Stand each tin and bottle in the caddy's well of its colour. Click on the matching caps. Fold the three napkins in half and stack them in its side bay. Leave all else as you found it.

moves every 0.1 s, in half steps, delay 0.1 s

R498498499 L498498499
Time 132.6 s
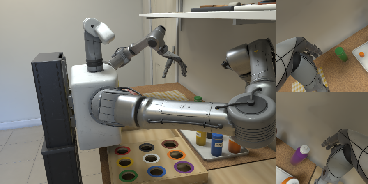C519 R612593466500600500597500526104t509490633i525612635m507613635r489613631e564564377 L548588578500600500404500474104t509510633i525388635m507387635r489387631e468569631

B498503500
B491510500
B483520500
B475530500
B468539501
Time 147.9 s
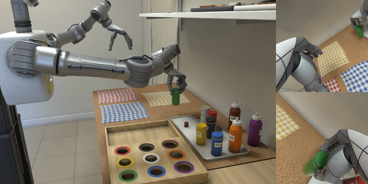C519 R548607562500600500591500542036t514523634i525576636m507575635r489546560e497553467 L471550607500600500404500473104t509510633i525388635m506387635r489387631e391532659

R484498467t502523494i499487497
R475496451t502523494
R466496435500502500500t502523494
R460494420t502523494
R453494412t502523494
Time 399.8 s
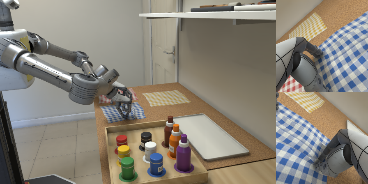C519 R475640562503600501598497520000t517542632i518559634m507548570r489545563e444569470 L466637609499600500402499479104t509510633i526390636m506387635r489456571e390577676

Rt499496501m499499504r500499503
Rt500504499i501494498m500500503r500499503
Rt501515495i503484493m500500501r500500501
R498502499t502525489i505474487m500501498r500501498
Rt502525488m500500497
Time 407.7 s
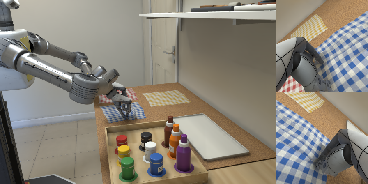C519 R475640562503600500598497521000t518544633i518559635m507549568r489547560e444569470 L465637609502600500402502479030t513482634i516420635m507453580r489457571e388578677

Rt503527487 Lt500499500i500501500m500500501r500499500
Rt503527487 Lt500499500i500501500
Rt503527487 Lt500496500i500503500m500500501
Rt503527487 Lt501486498i501514497m500500497r500500497
Rt503527487 Lt500499500i500501500m500499500r500501500
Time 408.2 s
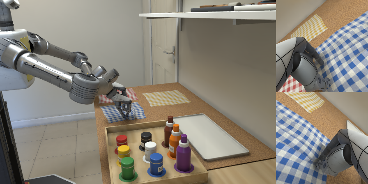C519 R475640562503600500598497521000t518544633i518559635m507549568r489547560e444569470 L465637609502600500402502479020t514476634i517426635m507453580r489456571e388578677

Rt503527487 Lt500500501i499497501m500500501r500500501
Rt503527487
Rt503527487 L498500501
Rt503527487 L498504501
Rt503527487 L498506501
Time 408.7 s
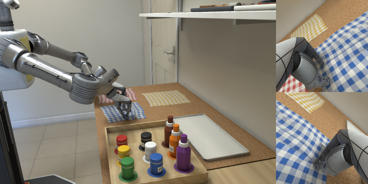C519 R475640562503600500598497521000t518544633i518559635m507549568r489547560e444569470 L465637609502600500402502479017t515473634i516426636m507453580r489456572e388578677

Rt503527487 L498508499
Rt503527487 L498506499
Rt503527487
Rt503527487
Rt503527487
Rt503527487
Rt503527487 L500500500
Rt503527487 L500502500
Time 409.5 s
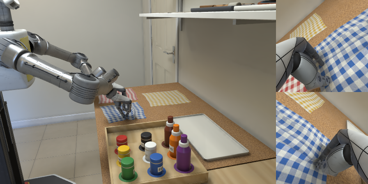C519 R475640562503600500598497521000t518544633i518559635m507549568r489547560e444569470 L465639609502600500402502479017t515473634i516426636m507453580r489456572e388579676

Rt503527487 L498504501
Rt503527487 L498504501
Rt503527487 L498506501
Rt503527487 Lt500501500
Rt503527487
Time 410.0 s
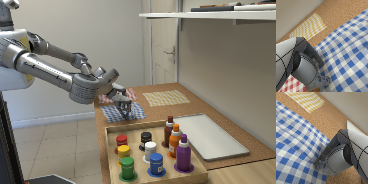C519 R475640562503600500598497521000t518544633i518559635m507549568r489547560e444569470 L465640609502600500402502479017t515473634i516426636m507453580r489456572e388580676

Rt503527487 L498504501
Rt503527487
Rt503527487
Rt503527487
Rt503527487
Rt503527487
Rt503527487
Rt503527487
Rt503527487
Rt503527487 L500504500
Rt503527487 L502504501
Rt503527487 L505504503
Rt503527487 L507504502
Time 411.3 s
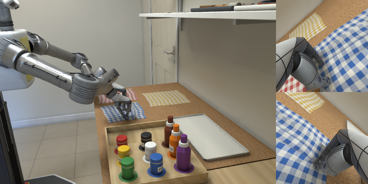C519 R475640562503600500598497521000t518544633i518559635m507549568r489547560e444569470 L466640609502600500402502479019t514475634i516426636m507453580r489456572e388579676

Rt503527487 L509504503
Rt503527487 L512504505t501496500
Rt503527487 L512504505t501493500
Rt503527487 L510504505501500498500t502490499
Rt503527487 L510504505t502488499
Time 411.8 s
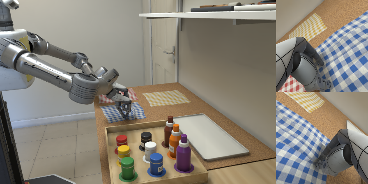C519 R475640561503600500598497521000t518544633i518559635m507549568r489547560e444569470 L468639609501600500402501479026t513482635i516426636m507453580r489456572e389579675

Rt503527487 Lt502486498
Rt503527487 L503504503t502487498
Rt503527487 Lt502486498
Rt503527487
Rt503527487
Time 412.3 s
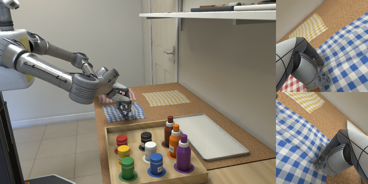C519 R475640562503600500598497521000t518544633i518559635m507549568r489547560e444569470 L470640610502600500402502480016t515471634i516426636m507453580r489456572e389579675

Rt503527487
Rt503527487 Lt501496499
Rt503527487 Lt501497499
Rt503527487
Rt503527487 L502504501t500498499
Rt503527487 L504506501t500499500
Rt503527487 L507506502
Rt503527487 L507506502t500498500
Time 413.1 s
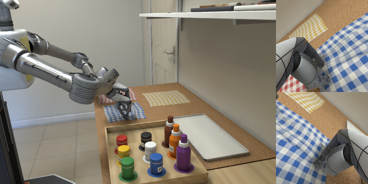C519 R475640562503600500598497521000t518544633i518559635m507549568r489547560e444569470 L470640610502600501402502480016t515472634i516426636m507453580r489456572e390579675

Rt503527487 L507506504
Rt503527487 L507506504
Rt503527487 Lt501494499
Rt503527487 Lt501492499
Rt503527487 Lt502491499
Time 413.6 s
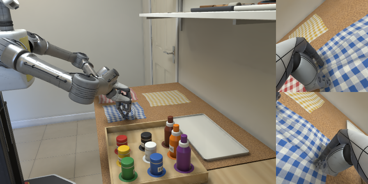C519 R475640561503600500598497521000t518544633i518559635m507549568r489547560e444569470 L472639610502600500402502480022t514477635i516426636m507453580r489456572e390579674

Rt503527487 Lt502490498
Rt503527487 Lt502492499i500501500
Rt503527487 Lt501493499i500503499
Rt503527487 Lt501490498i501508498m500500498r500500498
Rt503527487 L499508502t502484497i502513497m500500496r500500497
Rt503527487 Lt502480495i502514496r500500497
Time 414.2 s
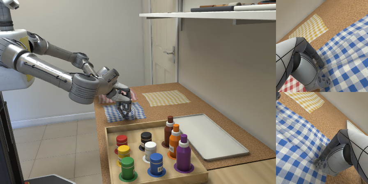C519 R475640562503600500598497521000t518544633i518559635m507549568r489547560e444569470 L472640610502600500402502480017t514475634i517431634m507453579r489456571e390579674

Rt503527487 Lt501483496i501509497m500500497r500500497
Rt503527487 L500498500500500500500t500488497i500505499m500500497r500500497
Rt503527487 L498494499t499494499i500503500m500500497r500500497
Rt503527487 Lt499495499i500503500m500500497r500500497
Rt503527487 Lt500494499i501504499m500500497r500499497
